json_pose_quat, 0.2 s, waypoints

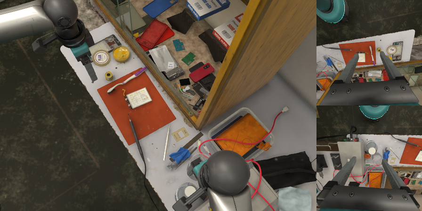R 445 -18 223, 0 0 -100, 0 100 0, 80. L 355 433 211, 3 0 -100, 0 100 0, 66. Camera 304 -22 878, 23 34 -91, 86 -51 2
{"right": {"position": [0.445, -0.018, 0.223], "rotation": [0.000, 0.000, 1.000, 0.000], "gripper": 0.080}, "left": {"position": [0.355, 0.433, 0.211], "rotation": [0.017, -0.002, 1.000, 0.000], "gripper": 0.066}}

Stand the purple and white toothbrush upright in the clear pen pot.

{"right": {"position": [0.445, -0.036, 0.223]}, "left": {"position": [0.366, 0.435, 0.164], "rotation": [0.070, -0.006, 0.998, 0.001], "gripper": 0.030}}
